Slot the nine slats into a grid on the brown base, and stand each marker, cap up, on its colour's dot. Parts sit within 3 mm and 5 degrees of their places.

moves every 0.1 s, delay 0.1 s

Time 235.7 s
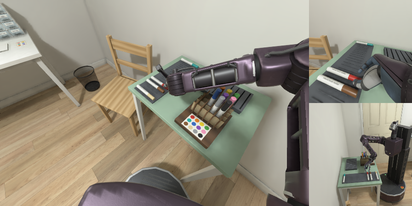C552 R516593352459581542572501569011t513522604i513556606m505536562r492533555l482533550e572528292

R500515500e503518504
R499513499e503519504
R500509499
hold
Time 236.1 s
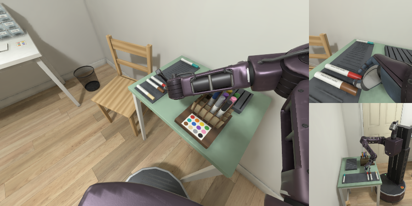C552 R516597352459581542572500569011t513522604i513556606m505536562r492533555l482533550e573534293

hold
Rt500505500i501494500
hold
Ri501493500
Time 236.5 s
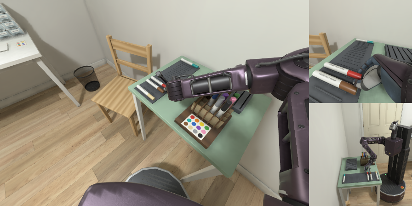C552 R517599352459581543572500569009t513523604i513555606m505536562r492533555l482533550e573535294

Rt499500500i500497499
Rt500506498i501492497m500500499
Rt501512496i502488495m500500497r500500498l501500498
Rt501516495i502486495
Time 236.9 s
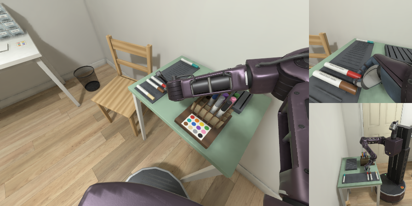C552 R517599352459581543572500569005t513525604i514550605m505536562r492533555l482533550e573535294

Rm500500497r500500497
Rm500500497l501500498
Rt502514495r500500498
Ri503486494m500500497r500500498l500500498
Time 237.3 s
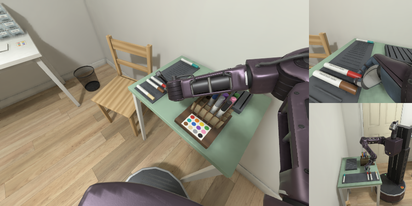C552 R517599352459581543572500569004t513527604i513550605m505536559r492533552l483533547e573535294

hold
R499492499m500500497r500500498l500500498
R500479499499499498500
R504467495497497492500
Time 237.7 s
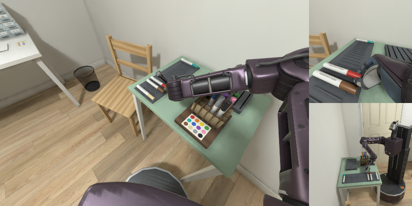C552 R517598352459581543572500569004t513527604i515550605m505536555r492533550l482533545e573535294

R510462489492493482500i501486495m500501498r500501498l500501499e497457486
R515461484489489474500e493451482
R517463482486487470500e485445479
R518465481486487469500e481447477
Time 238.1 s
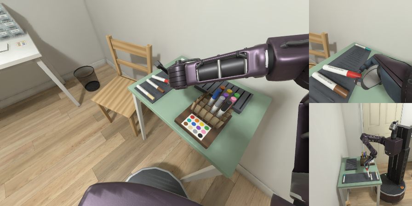C552 R520585348473590533566492575004t513527604i514550605m505537553r492534548l482534544e573521289

R518466481486488469500e480453477
R519467481486488469500e483464479
R519468481485487468500t502513496r500501499l500501499e484469480
R518468481485487468500e478467477
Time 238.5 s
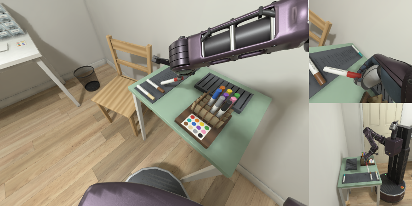C552 R530572340511599513545484588004t513527604i514550605m505537553r492534548l482534544e565501279

R517468480485487468500e475467475
R517469480486488469500e472468473
R518469480486488469500r499501500e476474474
R520471480486487469500e483479476
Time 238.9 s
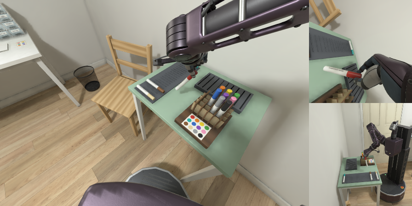C552 R537561333545590501526486596004t513527604i514550605m505537553r492535547l482535543e558492272

R522473480486487469500e491484478
R525482483488490475500
R527495489493494484500
R523504494496497492500
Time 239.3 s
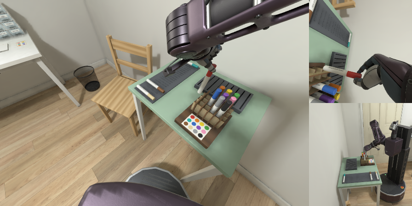C552 R547551326575566498506496600004t513527604i514550605m505537553r491536547l482535543e554485263

R513505498
hold
hold
hold
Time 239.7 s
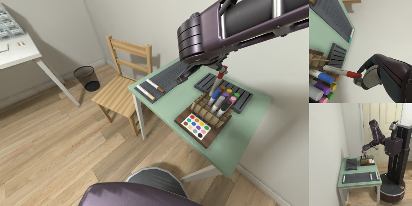C552 R553551324579561498503499600004t513527604i514550605m505537553r491536547l482535543e557486262

R499500500501500500500
R501499500503500503500
R502499500504500505500
R502501499503500505500
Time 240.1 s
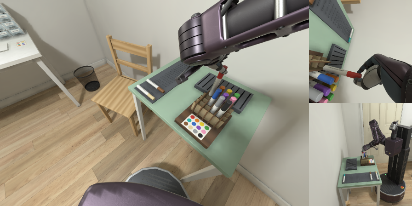C552 R553551325577563499504496600004t513527604i514550605m505537553r491536547l482535543e559486261

R501504499t503514496
R499506500
R499506501
R499507500
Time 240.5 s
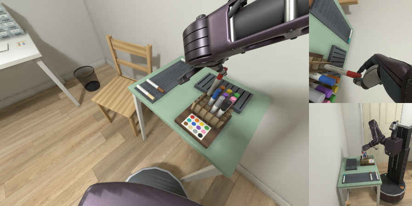C552 R554553325576565500504496600004t514527604i514550605m505537553r491536547l482535543e560486262

R499507500
R499507499
R499506500
R499506500
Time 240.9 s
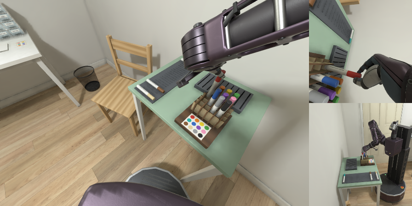C552 R554556325576565500504496600004t514527604i514550605m505537553r491536547l482535543e560487263

R499505500
R499499500
hold
hold
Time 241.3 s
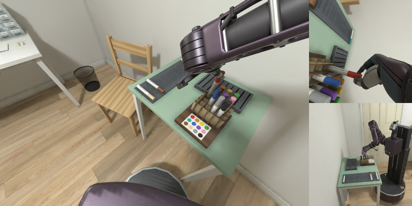C552 R554556325576565500504496600004t514527604i514550605m505537553r491536547l482535543e560487264

R500500500
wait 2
R499497500
R499494500
hold
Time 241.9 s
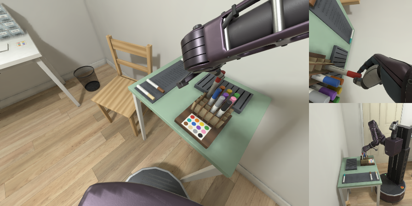C552 R554556325576565500504496600004t514527604i514550605m505537553r491536547l482535543e560487263

hold
hold
hold
R500500500498501501500
R500500501495500503500
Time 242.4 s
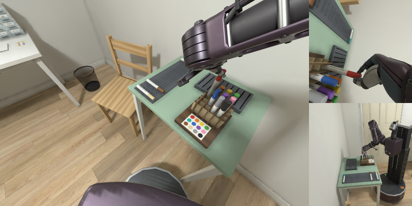C552 R554554325576565500504496600004t514527604i514550605m505537553r491536547l482535543e560487263

R500502501
R500504501498500501500
R499506500
R499506500
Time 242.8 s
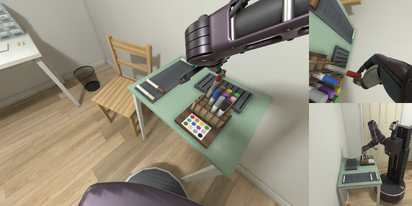C552 R554556325574567497504500600004t514527604i514550605m505537553r491536547l482535543e561488264

R499506500t501514495
hold
hold
hold
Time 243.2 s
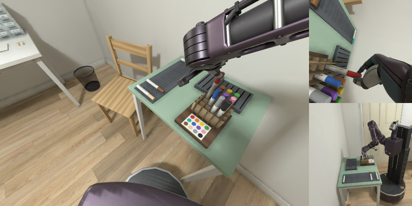C552 R554558325574567497504500600004t514527604i514550605m505537553r491536547l482535543e561488265

R499502500499500499500
R499505500499500498500
hold
R499502500
hold
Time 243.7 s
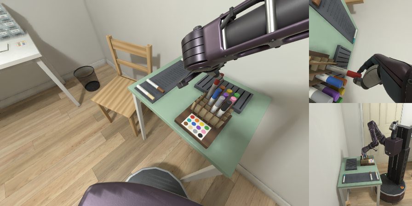C552 R554559325575566496504501600004t514527604i514550605m505537553r491536547l482535543e561489266

hold
R499506500
R499513500
R499518499500500499500
R499517500
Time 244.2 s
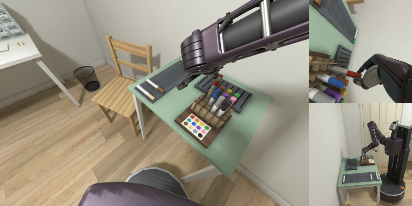C552 R554561325575566496504501600004t514527604i514550605m505537553r491536547l482535543e560490267

R499515499
R499512500e496504507
R499509499
R499506500t500510497i501489496
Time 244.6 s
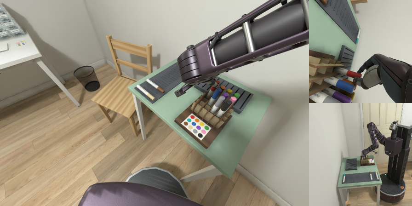C552 R554567325576565496504501600004t514527604i514550605m505537553r491536547l482535543e559492271

Rt500504499i500496499
R499501500t500499500i500501500
Rt501497500i500503500
Rt501497500i500503500
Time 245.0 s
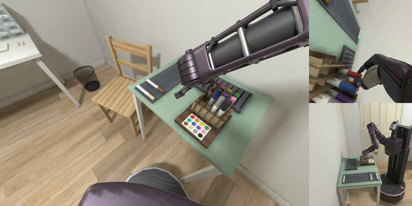C552 R554569325576565496504501600007t514525604i514552606m505537553r491536547l482535543e559492272

hold
Rt500499500i500503500m500499502r500500501l500499502
Rt499500500m500500504r500499503l500499503
Rm500500505r501497504l501498503
Rt499500500i499500500m500500505r500499505l501499504
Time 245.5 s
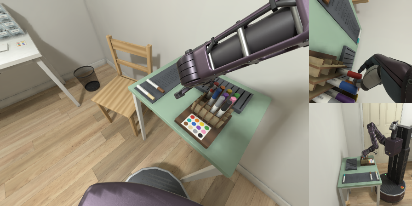C552 R554569325576565496504501600010t514523604i514556606m505537555r491535549l481534545e559492272

Ri499500500m500501503
Rm500501503r500500502l500500503
Rm500500502r500500502
Rt499499500
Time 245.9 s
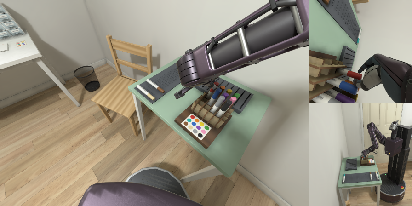C552 R554569325576565496504501600011t513523604i513556606m505538560r492534553l482533549e559492272

R496494500501500501500m500500501r500500502l500500501
R491483500501501502500m500500501
R483482502504504507500
R473493504508508516500
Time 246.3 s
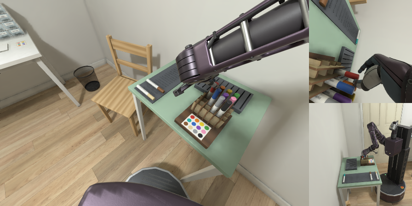C552 R552565325575566496505500600011t512523604i513556606m505537561r492534555l482533550e558491271

R466507506511511524500m500499501
R464515507513512528500e500508510
R464517507513513529500e499508511
R464517506514513529500
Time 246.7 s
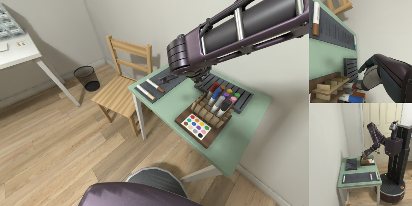C552 R540568327551586498520490597011t512523604i513556606m505536562r492534556l482533550e558492272

R463517506514513529500
R463518506514513529500
R464518506514513529500
R464519506514512529500
